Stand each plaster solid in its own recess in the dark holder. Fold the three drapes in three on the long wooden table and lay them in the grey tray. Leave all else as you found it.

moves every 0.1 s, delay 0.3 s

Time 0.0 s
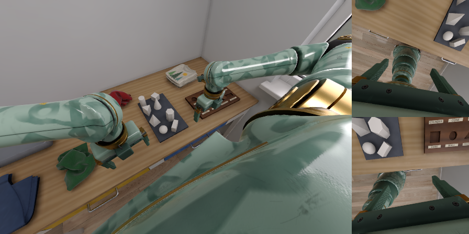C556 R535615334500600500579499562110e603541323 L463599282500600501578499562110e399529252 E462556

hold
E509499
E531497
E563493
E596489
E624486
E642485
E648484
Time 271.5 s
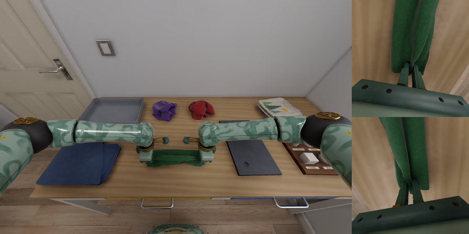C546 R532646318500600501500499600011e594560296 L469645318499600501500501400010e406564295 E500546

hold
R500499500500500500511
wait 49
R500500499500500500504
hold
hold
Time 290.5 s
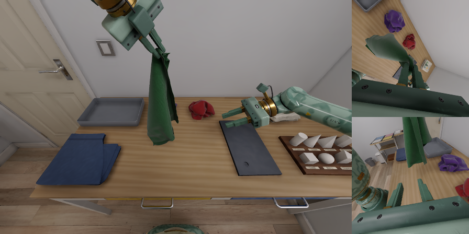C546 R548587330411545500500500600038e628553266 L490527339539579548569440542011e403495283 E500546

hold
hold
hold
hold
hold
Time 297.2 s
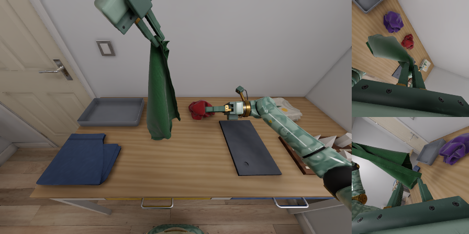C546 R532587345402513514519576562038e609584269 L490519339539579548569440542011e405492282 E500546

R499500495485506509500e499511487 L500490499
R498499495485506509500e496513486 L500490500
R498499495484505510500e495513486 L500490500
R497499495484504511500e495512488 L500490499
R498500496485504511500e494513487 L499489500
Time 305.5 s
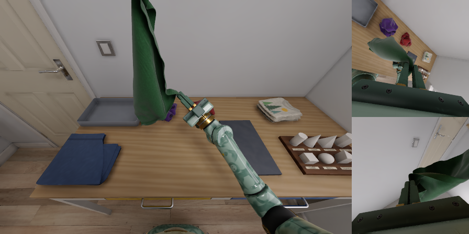C546 R503569350432465564429552453002e581608258 L480499339545579541581444518011e403492280 E500546

R501493498507503486500e489506497 L492507498502508501500
R501493498508503484500e494502501 L491508499502509502500
R502493499509502483500e500498505 L491509499503509502500
R502492499510502483500e504494508 L491509498503509502500
R501492498510501483500 L491509498503509501500
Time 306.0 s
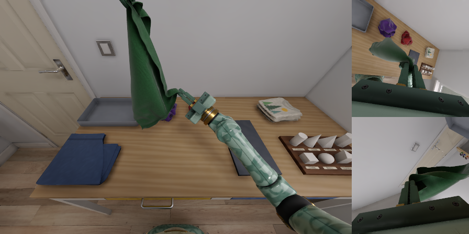C546 R504565349427475564443574464002e583607260 L476502338549579537584446504011e399497281 E500546

R500491497510501483500 L491509498502509501500
R501492497510501483500 L491510498503510502500
R501492498510500483500 L491510498503510502500
R501492498510500483500 L491510498503509501500
R501493497510499483500 L492510498503509501500
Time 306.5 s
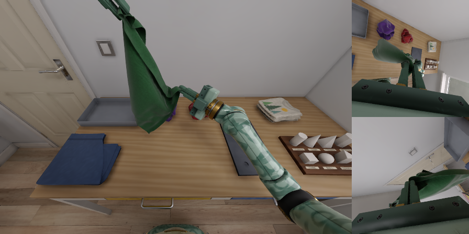C546 R504561348423488562469593480002e587603265 L471508338552578533585449487011e393503281 E500546

R501493497510499483500 L492511498503509501500
R500492497510499483500 L492510498503509501500
R500492498510498483500 L492511498503509501500
R501493497510497483500 L493511498504509501500
R501493497510497483500 L493511499504509500500
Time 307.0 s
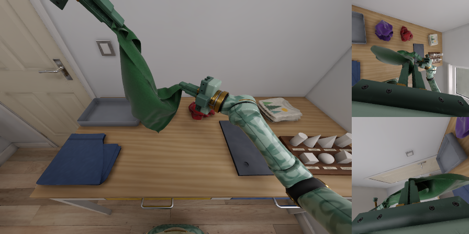C546 R505557347421501561499600498002e593594272 L466513337556578529582452470011e389509281 E500546

R501493497511497483500 L493511498504509500500
R501493498511497483500 L492512498504509501500
R500493497510496484500 L493512498504509501500
R501493497510496484500 L493512498503509500500
R501492498510496484500 L494512498504509500500
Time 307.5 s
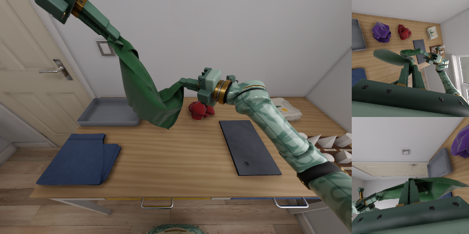C546 R505553346420514559529594517002e600583280 L463520337560576525576456453011e385516280 E500546

R501492498510495483500 L494513498504509500500
R500493497510494483500 L493513498504509500500
R500493497510494484500 L494513498504509500500
R501493497510494484500 L494513498505509500500
R501493497510494484500 L494513498505509500500
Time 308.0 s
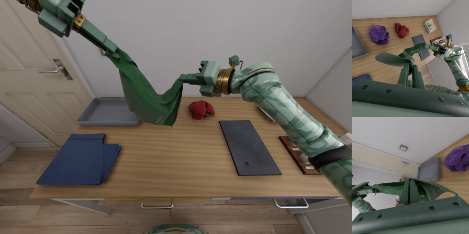C546 R506550345422528556553577536002e603571286 L459526336563575520568460438011e381522279 E500546

R501493497510493484500 L495513498504509499500
R500493497509493485500 L495514498504508499500
R500493497509493485500 L495514498504508499500
R500493496509492484500 L495514497505509500500
R501493497509492484500 L495514497505509500500
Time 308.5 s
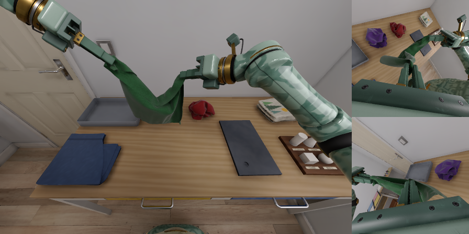C546 R506546344425540553566550555002e604560290 L456534336567573516556465425011e378529277 E500546

R501493497509491485500 L495515498505508499500
R501493497509491485500e494485507 L495515498505508499500
R500493497508491485500 L495515498505508499500
R500493497508491485500 L496514498505509499500
R500493497508490485500 L496515498505509498500
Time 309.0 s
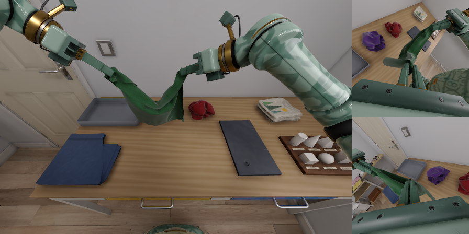C546 R506543343430552550567521571002e602551294 L453542335569571512543472414011e376535275 E500546

R501493497508490485500 L496516498505508498500
R501493497508490485500 L496516498505508499500
R500493496508489485500 L496516498505508499500e497506495
R500493496507489485500 L497516498506508499500
R500493496507489485500 L497516498506508498500
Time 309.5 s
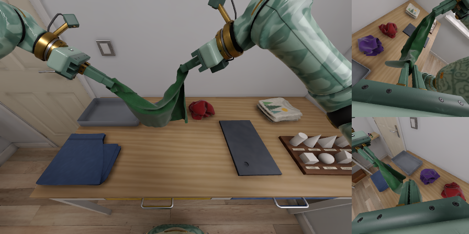C546 R506539341438563547555493583002e598542297 L451550334573568508529480406011e375540273 E500546

R500493497507488486500 L497517497506508498500
R500493497506488486500 L497517498505507498500
R501493497506488486500 L497517498505507498500
R500493497506488486500 L497516498506507498500
R500494497505489488500 L498515498506507498500
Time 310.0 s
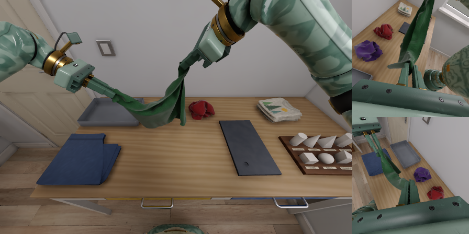C546 R506536340446573543531470590002e594533299 L449559333576565504514489402010e373545271 E500546

R500495497504490490500 L499513498504506499500
R501496498503492492500 L499510498503504499500
R501497498502495494500 L499507499502503499525
hold
R499499499501499499500 L500500499501501500500
